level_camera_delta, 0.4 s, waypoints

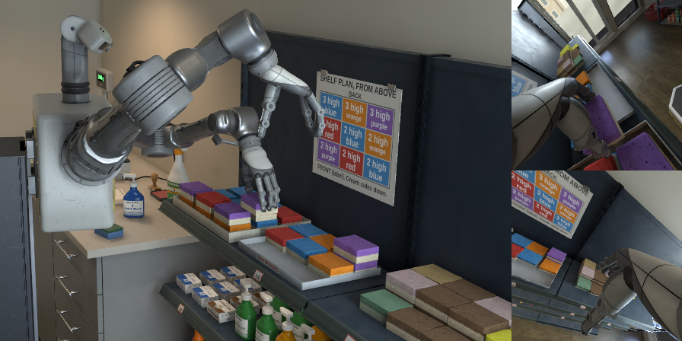R 75 316 1583, 0 100 0, 95 0 30, 104, tips 9 -10 133, 25 112 135, 7 113 135, -11 113 131. L 19 610 2043, 4 100 7, -47 -4 88, 93, tips 10 3 134, 25 -108 136, 6 -105 135, -11 -107 132. Base. Camera 733, 1 25 97, 100 -3 0

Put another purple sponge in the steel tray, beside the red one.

R501500499500500500500 L510525422500499499499t499500500i500501500m500501500r500500500 B500500500
